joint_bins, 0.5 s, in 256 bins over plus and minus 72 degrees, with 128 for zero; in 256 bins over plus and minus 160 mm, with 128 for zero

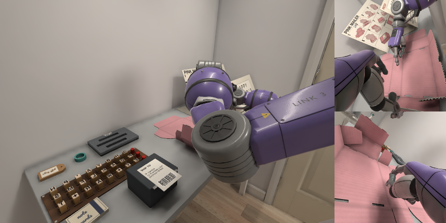R joints 49 23 -17 70 80 -63 -70, 558 -132 16, 16 32 -93, 42 84 36, 0, tips 33 78 95, 29 110 121, 5 40 64, -10 38 59. L joints 75 38 -55 108 61 -69 -6, 502 56 157, 10 6 -99, -49 87 0, 29, tips 16 -16 107, 16 -78 107, 7 -44 74, -10 -41 66. Torso joints 461. Base. Camera 177 614 449, 62 -68 -39, -73 -68 1

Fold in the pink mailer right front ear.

128 124 129 115 131 130 115 2 128 128 128 128 128 128 128 128 128 128 128 128 128 128 128 128 128 128 128 77 128 128 128 128 128 128 128 128 128 128 128 128 128 128 128 128
